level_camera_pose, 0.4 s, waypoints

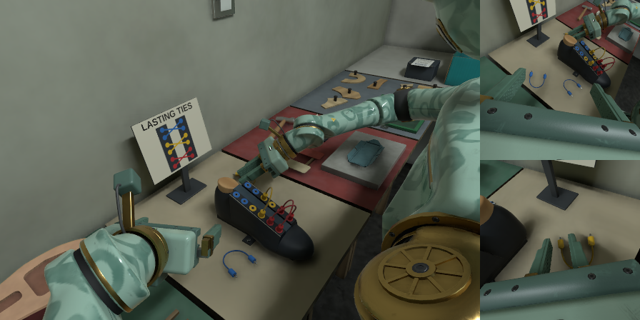R -9 511 691, -81 58 -9, -11 0 99, 28. L -108 358 353, 13 54 83, 99 0 -16, 110. Base. Camera 549, -2 55 83, 100 3 0
R498628423419558491489500599028 L473590338513554583599500484110 B500500500

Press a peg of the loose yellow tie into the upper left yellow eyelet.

R498629423418557491490500599028
